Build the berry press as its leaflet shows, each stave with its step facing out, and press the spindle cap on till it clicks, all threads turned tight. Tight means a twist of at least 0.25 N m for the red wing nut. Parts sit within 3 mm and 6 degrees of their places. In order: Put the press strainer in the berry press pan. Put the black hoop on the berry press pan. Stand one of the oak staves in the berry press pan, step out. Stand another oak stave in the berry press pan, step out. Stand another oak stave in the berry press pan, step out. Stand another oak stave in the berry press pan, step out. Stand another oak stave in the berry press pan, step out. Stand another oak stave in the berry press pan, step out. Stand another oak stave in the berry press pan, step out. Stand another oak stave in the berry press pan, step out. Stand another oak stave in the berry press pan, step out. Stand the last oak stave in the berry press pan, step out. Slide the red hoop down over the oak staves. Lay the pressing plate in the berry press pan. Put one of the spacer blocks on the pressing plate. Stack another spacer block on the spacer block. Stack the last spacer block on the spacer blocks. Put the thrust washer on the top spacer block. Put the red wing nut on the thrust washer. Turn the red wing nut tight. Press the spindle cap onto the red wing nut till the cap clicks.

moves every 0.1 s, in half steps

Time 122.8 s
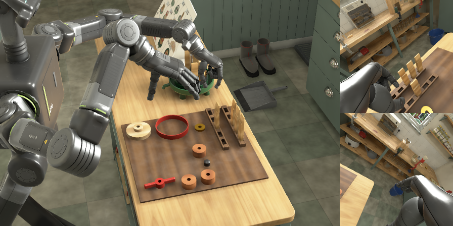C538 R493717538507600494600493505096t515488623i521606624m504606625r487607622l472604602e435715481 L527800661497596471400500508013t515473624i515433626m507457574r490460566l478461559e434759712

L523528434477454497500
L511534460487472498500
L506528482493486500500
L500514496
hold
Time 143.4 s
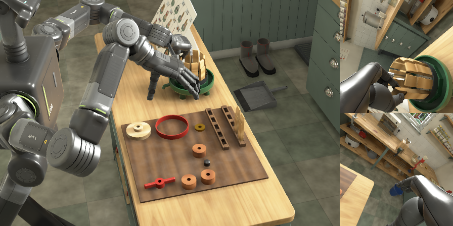C538 R492717538507600494600493505096t515488623i521606624m504606625r487607622l472604602e435715481 L498803715488591540412508453000t517464624i517447626m506455562r490457556l478458551e415750725

L499510498
L499510498t499489497
L499510498
L499508498
L496508498
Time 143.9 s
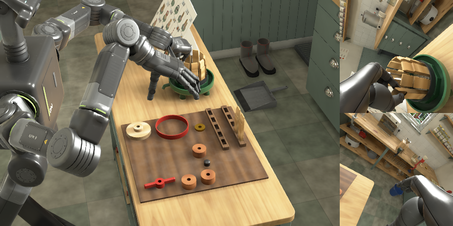C538 R493717538507600494600493505096t515488623i521606624m504606625r487607622l472604602e435715481 L499806715488591540412508453000t517465624i517447626m506455562r490457556l478458551e415751724

L496510498
L497510499
L499506498
hold
hold
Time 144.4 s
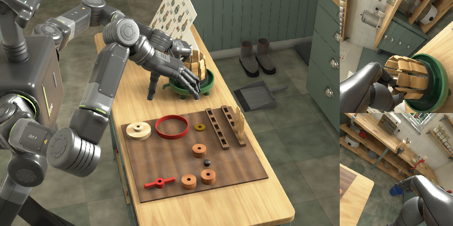C538 R492717538507600494600493505096t515488623i521606624m504606625r487607622l472604602e435715481 L498808715488591540412509453000t517464624i517447626m506455562r490457556l478458551e415751724

hold
Lt500494498i501507497
Lt500499500i500501500
Lt500501500i500499500
Lt500502500i500499500
Lt500502500i500498500
Lt500503500i500498500
Lt500507500i499490499m500500502r500501502l500501501
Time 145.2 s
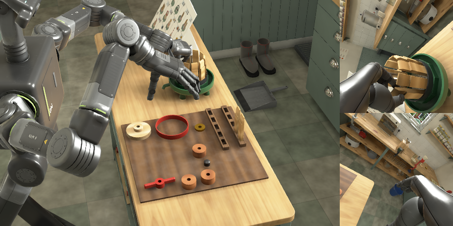C538 R493717538507600494600493505096t515488623i521606624m504606625r487607622l472604602e435715481 L498808715487591540412508453003t516467624i517444626m506455562r490457556l478458551e415751724

Lt499507500i498490499m500501507r500500504l501502505
Lt499504500m500501505r500501504l500501504
Lt499500500m500501507r500502506l501502504
Lm500500505l501502503
Lm500500505r500500503l501501503
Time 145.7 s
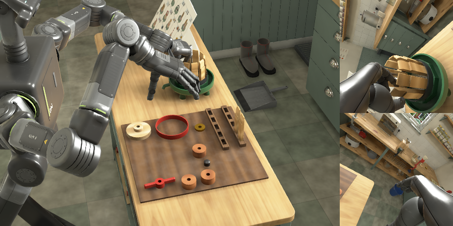C538 R493717538507600494600493505096t515488623i521606624m504606625r487607622l472604602e435715481 L498808715487591540412508453013t515473624i515433625m506457571r490460563l479461557e415751724

L499484498r500500502
L501460497m500500502r500500502l500500501
L513446483500502500500l500500501
L537448454498504501500l500500501
L562460425498506501500
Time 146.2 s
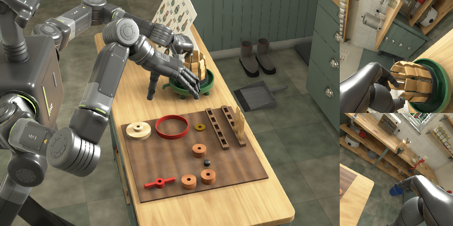C538 R492717538507600494600493505096t515488623i521606624m504606625r487607622l472604602e435715481 L502800711488591540411508454013t515472624i515433625m506457574r490459566l478461559e419751723

L579472407501506502500e594508447
L582484401501506502500e599510435
L580492397499508503500e595514426
L575502393498510501500e586514422
L573508392498512501500
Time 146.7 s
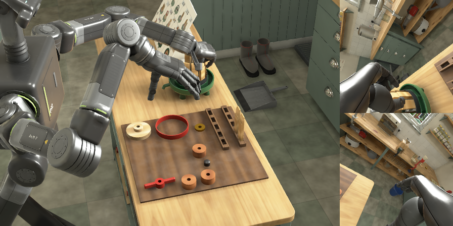C538 R493717538507600494600493505096t515488623i521606624m504606625r487607622l472604602e435715481 L522797686488591540408506460013t515472624i515433625m506457574r490459566l478461559e442754706

L569514395498514501500
L568518393499514503500
L565516395501514502500
L561516397498516501500
L560514398498518501500
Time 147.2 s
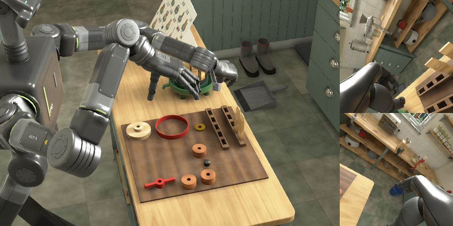C538 R493717537507600494600493505096t515488623i521606624m504606625r487607622l472604602e435715481 L540801659491591540404503471013t515472624i515433625m506457574r490459566l478461559e458756683

L555510406498520504500e535492408
L543512420498518504500
L528520450498514501500
L512524474
L503514493
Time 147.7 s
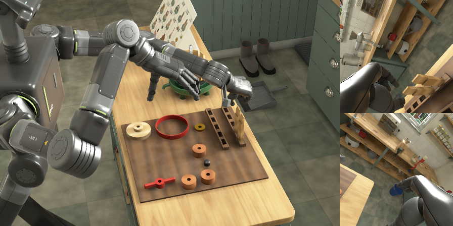C538 R493717537507600494600493505096t515488623i521606624m504606625r487607622l472604602e435715481 L550806642493591540401500484013t515472624i515433625m506457574r490459566l478461559e464757665

hold
hold
hold
hold
hold
L498498504
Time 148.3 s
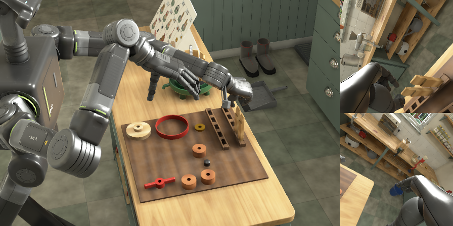C538 R493717537507600494600493505096t515488623i521606624m504606625r487607622l472604602e435715481 L550807642494591540401500484013t515472624i515433625m506457574r490459566l478461559e464757665

hold
L498498504
hold
hold
L498514501t500495500i500505500
L498530501
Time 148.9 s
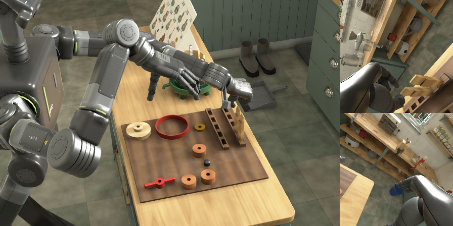C538 R492717537507600494600493505096t515488623i521606624m504606625r487607622l472604602e435715481 L550809642494591540401500484009t515470625i515436626m506457574r490459566l478461559e464757665

L497538502t500495500i501505500
L497534502t500495500i501505500
L498520501t500495500i501505500
Lt500495500i500505500
L498498501t500495500i500505500
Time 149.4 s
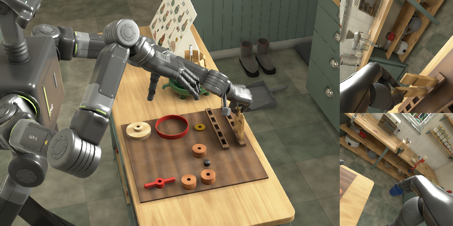C538 R493717537507600494600493505096t515488623i521606624m504606625r487607622l472604602e435715481 L550814642494591540401500484000t515463625i516442626m506457574r490459566l478461559e463761664

Lt500499500i500502500
Lt500495498i501505498m500500499
L497496502t501491496i502509496m500500497r500500497l501499498
L497478502t501488495i502511495
L498456501t501489496m500500497r500500497l501499497
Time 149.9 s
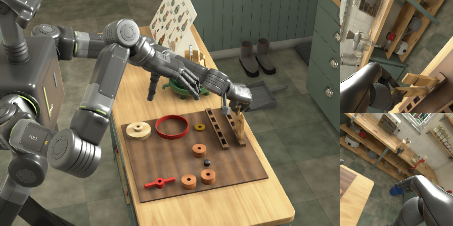C538 R493717537507600494600493505096t515488623i521606624m504606625r487607622l472604602e435715481 L550813642494591540401500484000t515462624i517444625m506457572r490459564l479461558e463760664

L498444501m500500497r500500497
L498448501i501510497m500500497l500500498
L497466502501500502500m500500497r500500497l500500498
hold
Li502511496m500500497r500499497l500499498
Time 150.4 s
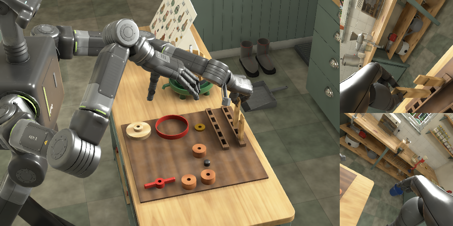C538 R492717537507600494600493505096t515488623i521606624m504606625r487607622l472604602e435715481 L550804642493591540401500484000t515462624i516444625m507456567r490459559l479460554e464756665

hold
Lm500500497r500499498l500499498
L492488510498500504500
L480472524495498510500m500499498r500499498l500499498
L460464550494498518500e491480550
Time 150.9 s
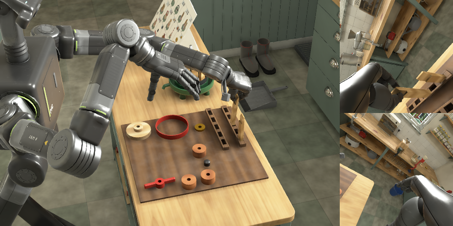C538 R493717537507600494600493505096t515488623i521606624m504606625r487607622l472604602e435715481 L547801645489592538402495483000t515462624i516444625m507456564r490458556l478458551e464755667

L436470576494498525500e478480579
L419478598493498523500
L414484604494500518500
L414486604497502511500
L414488604499502505500
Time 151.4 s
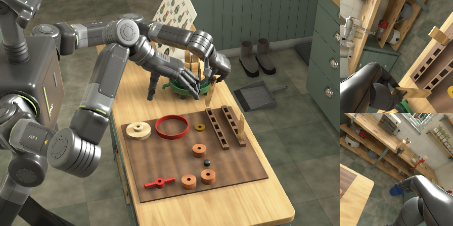C538 R492717538507600494600493505096t515488623i521606624m504606625r487607622l472604602e435715481 L528796669476590535403481484000t515462624i516444625m507455563r490458556l478458551e454753692

L414490604498504504500
L414490604499504503500
L415490603499504503500e406482588
L415490603500504500500
L417490602500504500500
